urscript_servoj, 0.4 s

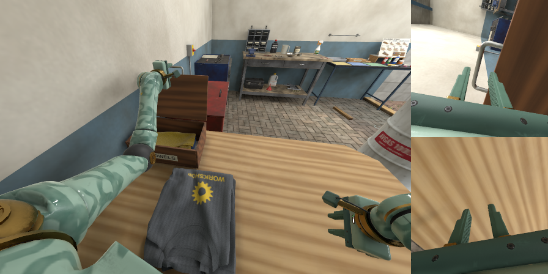R joints 52 58 -56 131 89 -110 8, 420 -245 946, 32 2 -95, 95 0 32, 30. L joints 60 16 17 71 27 -44 -95, 745 495 1208, 97 24 -1, -1 0 -100, 33. Torso joints 343. Base. Head 24 40. Camera 142 35 1389, 70 31 -64, 41 -91 0
servoj([0.9058, 1.0179, -0.9741, 2.2886, 1.5554, -1.9185, 0.1448]) # right
rq_move(184) # right
servoj([1.0412, 0.2830, 0.2998, 1.2390, 0.4637, -0.7629, -1.6616]) # left
rq_move(179) # left
set_torso([0.343])
set_base([0.000, 0.000, 0.0000])
set_head([0.4193, 0.6971])

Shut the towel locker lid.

servoj([1.1712, 0.3231, 0.2314, 0.9746, 0.4615, -0.6047, -1.7328]) # left
set_base([0.000, 0.000, -0.0002])
set_head([0.4182, 0.6969])
